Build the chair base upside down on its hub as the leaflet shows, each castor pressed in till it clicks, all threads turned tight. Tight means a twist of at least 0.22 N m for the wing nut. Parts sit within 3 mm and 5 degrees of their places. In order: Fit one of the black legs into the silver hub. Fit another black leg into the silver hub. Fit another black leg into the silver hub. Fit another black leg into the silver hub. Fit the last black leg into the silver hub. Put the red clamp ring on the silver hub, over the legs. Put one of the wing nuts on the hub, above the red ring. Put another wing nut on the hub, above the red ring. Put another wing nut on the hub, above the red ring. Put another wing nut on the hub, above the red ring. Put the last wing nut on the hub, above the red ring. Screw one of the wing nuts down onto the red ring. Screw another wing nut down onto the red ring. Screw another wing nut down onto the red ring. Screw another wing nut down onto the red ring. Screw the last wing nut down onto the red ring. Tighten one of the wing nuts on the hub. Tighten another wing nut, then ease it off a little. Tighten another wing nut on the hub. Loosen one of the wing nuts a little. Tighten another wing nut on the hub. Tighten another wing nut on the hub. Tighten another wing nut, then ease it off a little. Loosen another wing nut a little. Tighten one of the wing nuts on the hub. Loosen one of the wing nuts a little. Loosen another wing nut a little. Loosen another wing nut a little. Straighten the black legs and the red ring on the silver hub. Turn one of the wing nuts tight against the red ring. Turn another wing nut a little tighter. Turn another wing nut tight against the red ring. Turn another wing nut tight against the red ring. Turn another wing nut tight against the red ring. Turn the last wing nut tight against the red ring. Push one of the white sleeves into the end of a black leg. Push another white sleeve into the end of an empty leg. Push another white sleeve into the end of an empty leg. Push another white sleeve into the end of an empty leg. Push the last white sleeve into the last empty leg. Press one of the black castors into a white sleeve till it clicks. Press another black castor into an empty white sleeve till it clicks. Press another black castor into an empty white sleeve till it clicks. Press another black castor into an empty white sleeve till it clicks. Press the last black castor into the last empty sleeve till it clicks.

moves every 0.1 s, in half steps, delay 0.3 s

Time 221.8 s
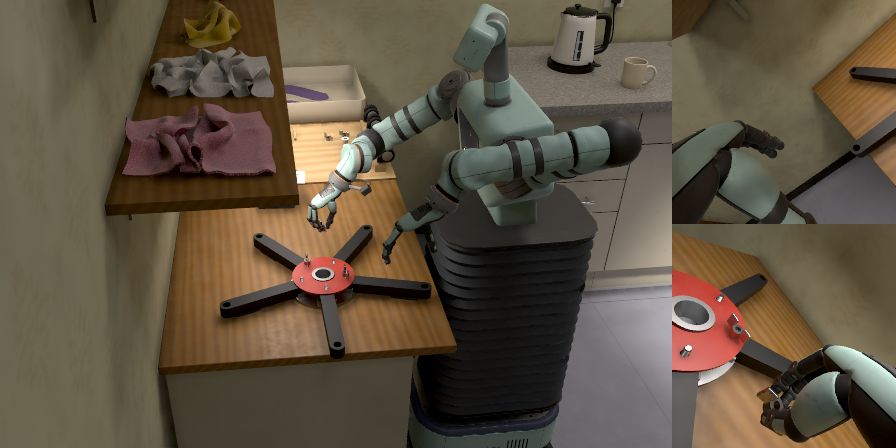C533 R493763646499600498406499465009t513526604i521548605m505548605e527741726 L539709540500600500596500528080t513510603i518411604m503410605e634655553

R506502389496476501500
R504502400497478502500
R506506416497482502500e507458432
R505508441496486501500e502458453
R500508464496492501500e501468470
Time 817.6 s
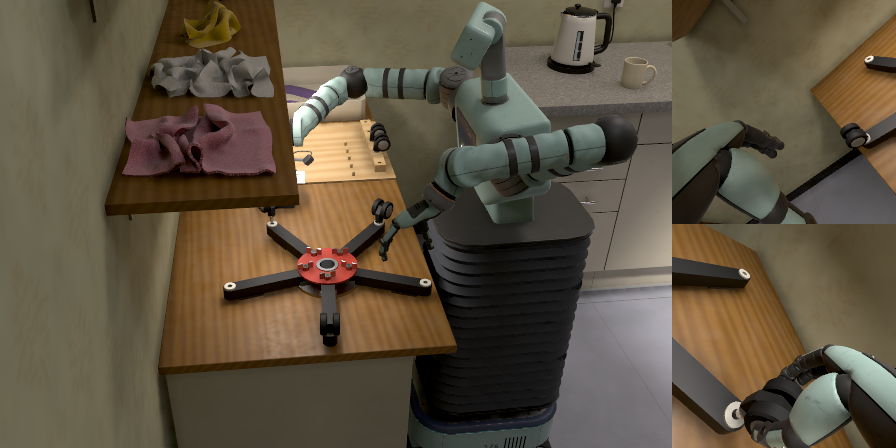C533 R456759675502600501420503440038t514513604i520564605m504564605e516701748 L537709543500600500596500528080t513510603i518411604m503410605e633655555

hold
Rt500528492
hold
Rt501533490i499483496m500485495
R503498501t503541484i498479494m500481493
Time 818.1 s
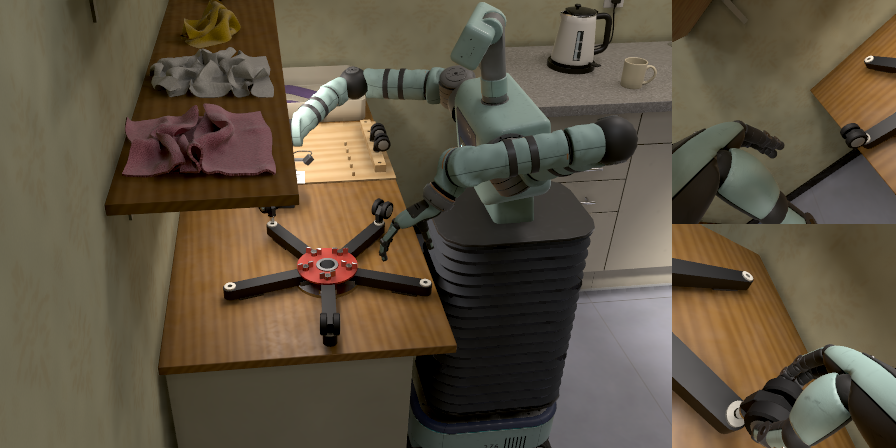C533 R456760675503600500421502439038t514513604i520564605m504564605e516701748 L537709543500600500596500528080t513510603i518411604m503410605e633655555

R503500501t504542483m500480492
R503502501i498479494
R501504502
R501504502
R502504503
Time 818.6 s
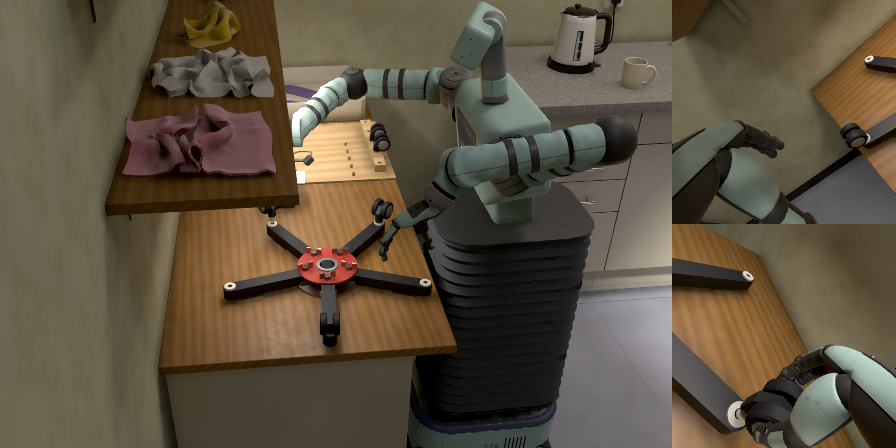C533 R456760675503600500421502439038t512513604i520563605m504564605e516702748 L537709543500600500596500528080t513510603i518411604m503410605e633655555

R502502503
hold
R503496501
hold
hold
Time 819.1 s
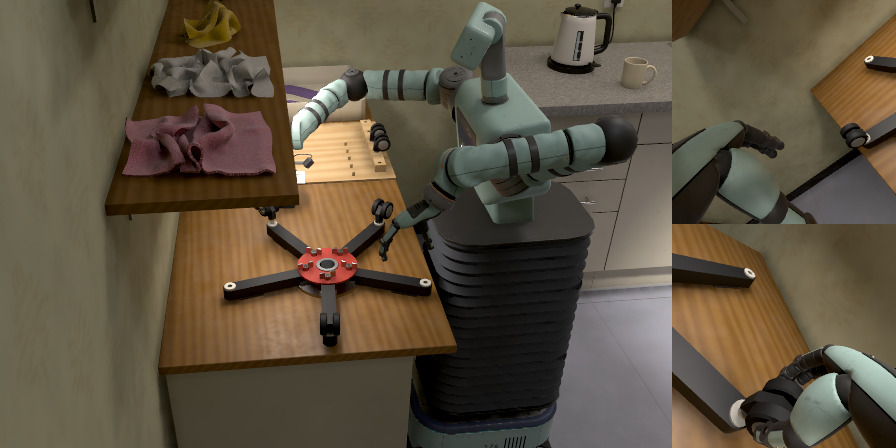C533 R456762675503600500421502439038t512513604i521563605m504564605e516703748 L537709543500600500596500528080t513510603i518411604m503410605e633655555

hold
R502502503499504498500
R504510502499508498500
R503514501
R501514502
R502514503
R504514502
